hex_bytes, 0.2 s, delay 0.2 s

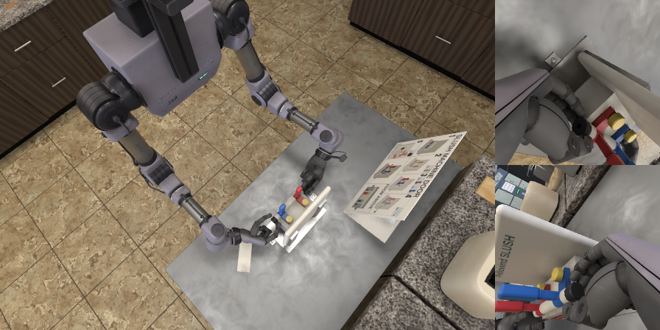R 19 1048 248, 70 0 72, 65 43 -63, 30, tips 14 23 124, 22 69 125, 5 67 125, -11 40 66, -27 38 59. L 145 1050 376, -70 -1 -72, -14 -98 14, 29, tips 16 -24 124, 22 -69 125, 5 -68 125, -12 -42 61, -27 -39 55. Base. Camera 2010, -7 91 42, 100 7 0

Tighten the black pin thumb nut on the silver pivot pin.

7FE8007F37F77EB45AC928018288007FF7E58008007EC8008008008008008008008007FF7FA7FE80045CCC98017DD7FE7F982B7FA800820800800800800800800800800800800
